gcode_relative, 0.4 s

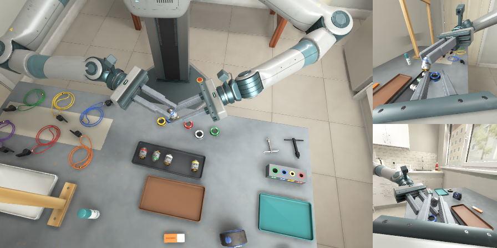R 587 107 176, 43 89 -14, 89 -44 -10, 23. L 574 112 114, 32 -89 -32, -94 -34 1, 34. Camera 886 186 703, -44 -4 -90, -7 100 -1

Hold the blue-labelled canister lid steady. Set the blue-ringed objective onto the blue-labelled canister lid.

T1 G91 G1 X-8.1 Y-2.7 Z-19.2 A3.1 B-5.2 C3.5 S20.0
T2 G91 G1 X0.0 Y0.0 Z0.0 A0.0 B0.0 C0.0 S30.0
